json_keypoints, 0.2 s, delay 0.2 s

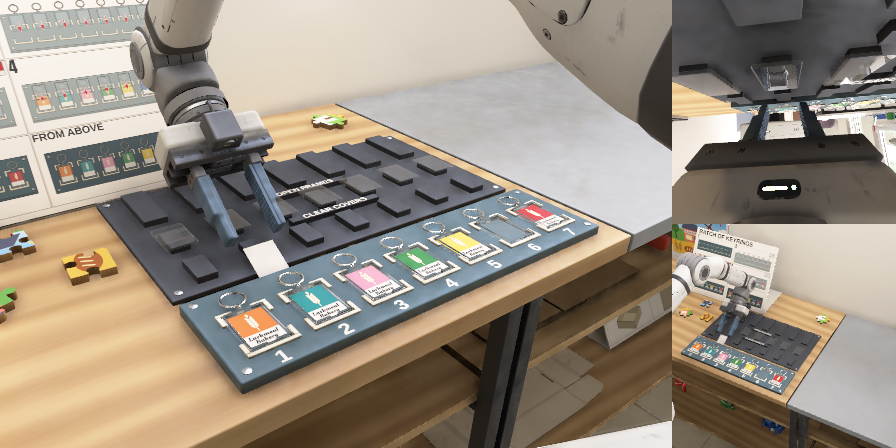R 541 142 24, -74 -29 -61, 37 -93 1, 44. Camera 0 197 317, 85 -23 -47, -24 -97 2
{"arm": {"points": [629.6, 177.7, 97.0, 529.6, 172.1, 23.6, 552.9, 112.8, 24.0]}}

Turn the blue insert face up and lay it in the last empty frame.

{"arm": {"points": [618.7, 173.3, 87.2, 518.8, 167.6, 13.8, 542.1, 108.3, 14.3]}}
